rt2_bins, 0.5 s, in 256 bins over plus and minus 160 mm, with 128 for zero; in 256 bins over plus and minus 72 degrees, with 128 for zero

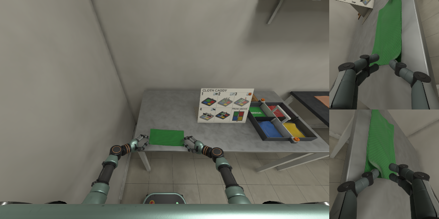R 487 -154 841, 58 66 -47, 63 -1 77, 19, tips 0 -19 145, 12 17 146, -12 17 146. L 498 132 841, 57 -67 -47, -63 0 -77, 20, tips 0 19 145, 12 -18 146, -12 -18 147. Base. Head 0 49. Camera 131 0 1610, 66 0 -75, 0 -100 0

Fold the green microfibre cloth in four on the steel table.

0 126 119 151 126 145 126 215 128 128 128 128 128 128 128 128 128 125 137 152 130 145 130 214 128 128 128 128 128 128 128 128 128 128 128 128 128 128
